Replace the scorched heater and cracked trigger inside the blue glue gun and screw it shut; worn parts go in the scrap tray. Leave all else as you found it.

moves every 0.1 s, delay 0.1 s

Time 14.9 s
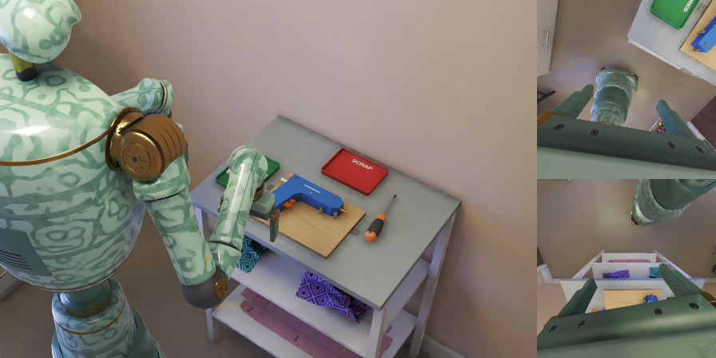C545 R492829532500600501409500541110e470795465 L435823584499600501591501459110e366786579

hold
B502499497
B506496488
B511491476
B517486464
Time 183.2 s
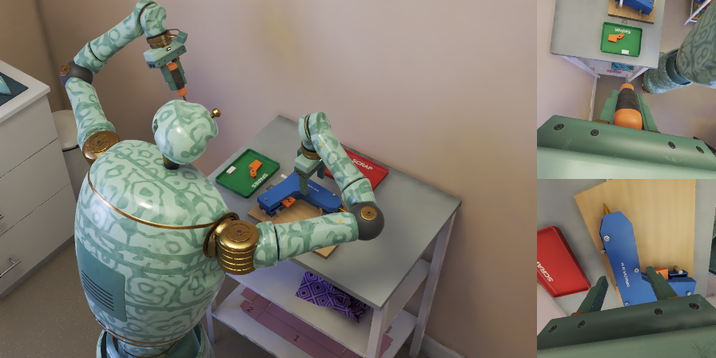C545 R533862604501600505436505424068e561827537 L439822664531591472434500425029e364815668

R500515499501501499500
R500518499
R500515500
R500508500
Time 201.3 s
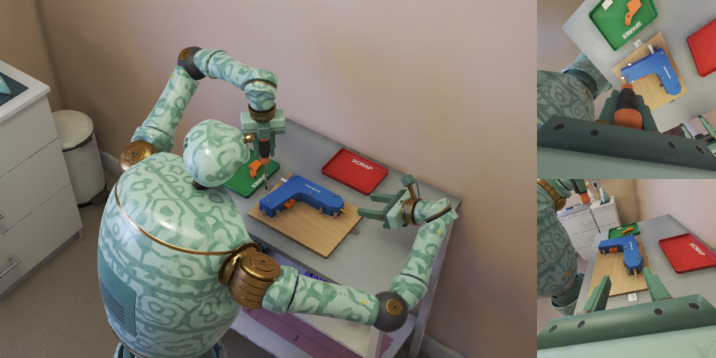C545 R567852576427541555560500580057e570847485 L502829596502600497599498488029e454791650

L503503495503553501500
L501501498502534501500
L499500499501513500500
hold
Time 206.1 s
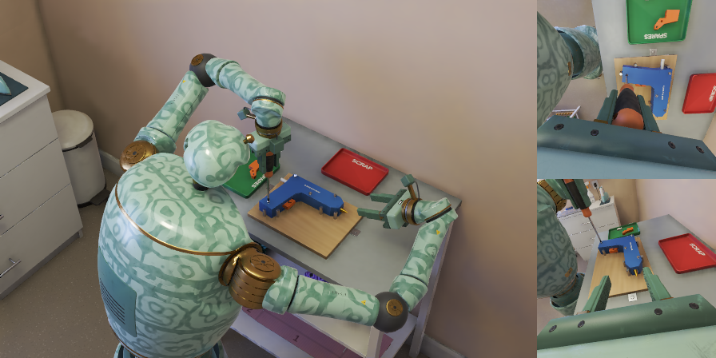C545 R567852576427541555560500580057e570847485 L504836593501600500580499560031e460796649

L501503502500456501500
L500503501500465500500
L500503500500486500500
hold
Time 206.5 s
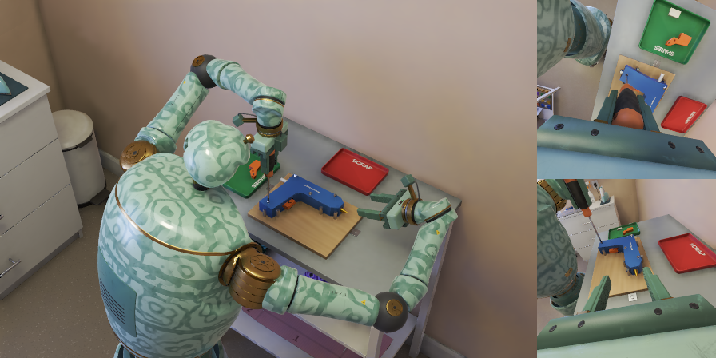C545 R567852576427541555560500580057e570847485 L504836593501600500547500588031e461798649

hold
L499503501500476500500
L499503502500456500500e504511502
L500503501500465500500
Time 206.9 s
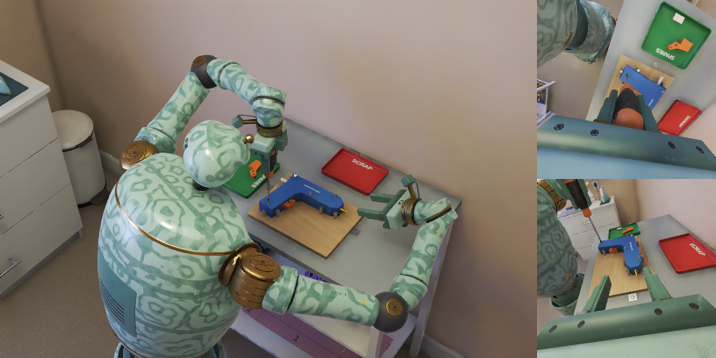C545 R567852576427541555560500580057e570847485 L504836593501600500526500597031e461799650

hold
L500503500
L500503500500500500500
hold
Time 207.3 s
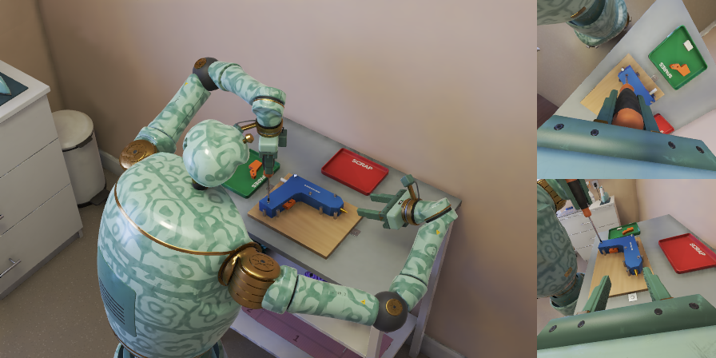C545 R567852576427541555560500580057e570847485 L504836594500600500505500600031e462800650

L499503500
L499503501500496500500
L499503501500476500500
L500503502500458501500
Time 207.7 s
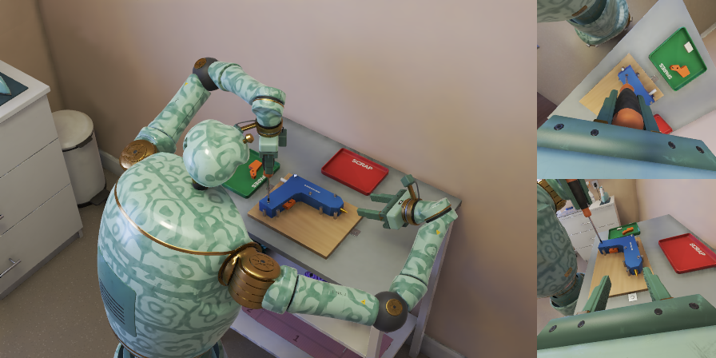C545 R567852576427541555560500580057e570847485 L504836594501600500491500600031e462801650

L500503501500467501500
L499503501500486500500
L499503500
hold
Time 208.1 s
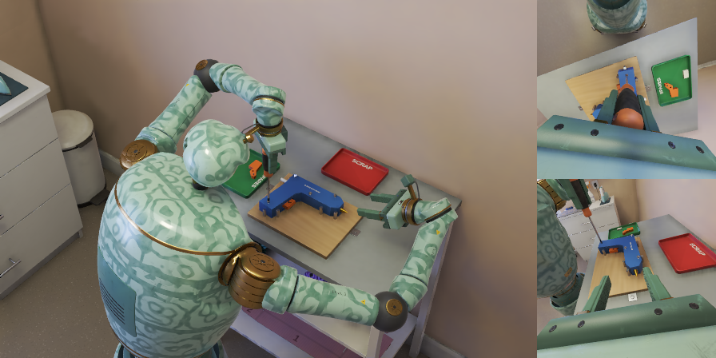C545 R567852576427541555560500580057e570847485 L504836594501600500462500592031e462802650

L500503500500497500500
L499503501500477500500
L499503501500458500500
L499503501500466500500
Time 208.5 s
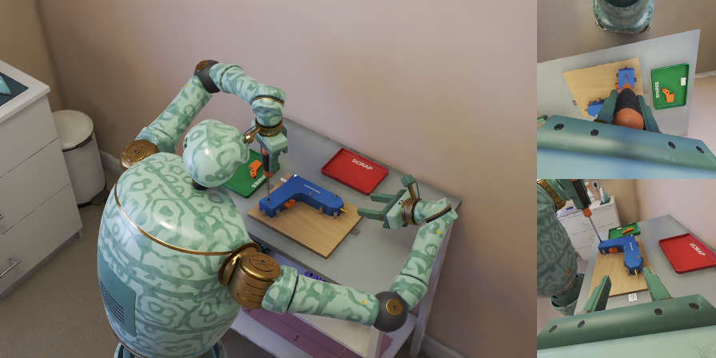C545 R567852576427541555560500580057e570847485 L504836594501600500436501577031e463803650

hold
hold
hold
L499503501500476500500e504509500
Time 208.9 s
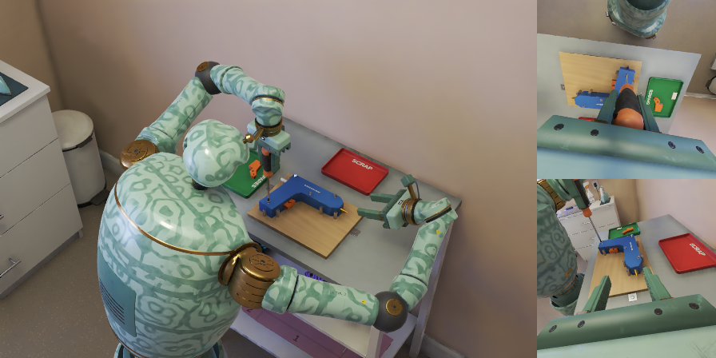C545 R567852576427541555560500580057e570847485 L504836594501600500427501568031e463804650

L499503501500456501500
L499503501500465501500
L499503500500486500500
hold
